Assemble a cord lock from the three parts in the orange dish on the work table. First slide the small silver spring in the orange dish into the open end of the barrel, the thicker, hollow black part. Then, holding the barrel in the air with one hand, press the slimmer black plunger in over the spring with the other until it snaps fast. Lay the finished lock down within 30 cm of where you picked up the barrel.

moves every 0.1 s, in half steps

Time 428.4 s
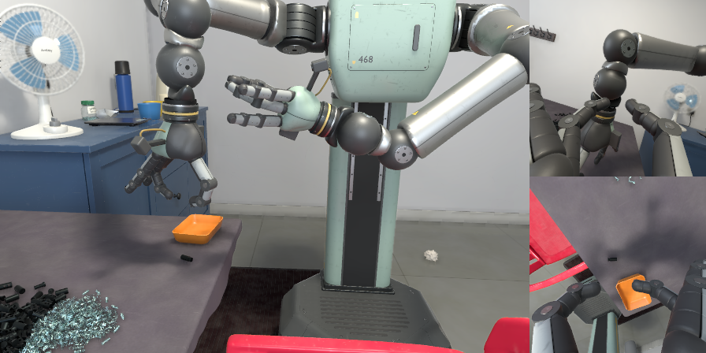C515 R462555411491600504411490545040t500469629i523601631m500526631r477603629e446460473 L487505414407464491499479598022t500521645i523397629m500481646r477397629e616493426

Rt500503500
hold
hold
hold
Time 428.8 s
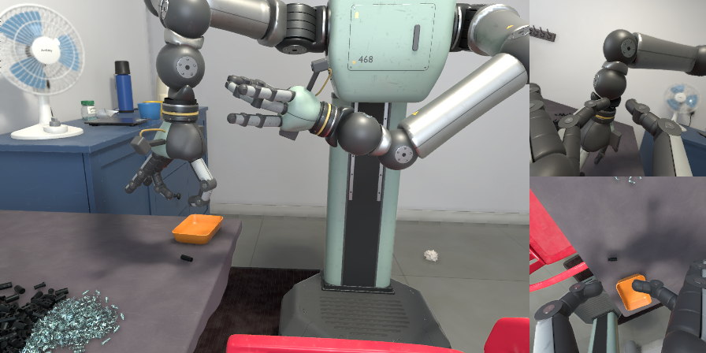C515 R462555411491600504411490545037t500471629i523601631m500526631r477603629e446460473 L487505414407464491499479598022t500521645i523397629m500481646r477397629e616493426

hold
hold
hold
hold
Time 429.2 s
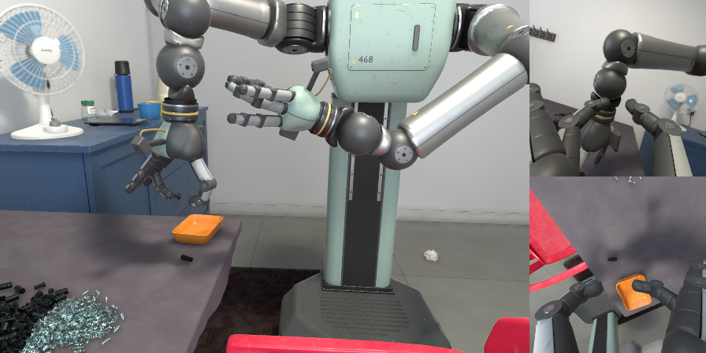C515 R462555411491600504411490545037t500471629i523601631m500526631r477603629e446460473 L487505414407464491499479598022t500521645i523397629m500481646r477397629e616493426

done
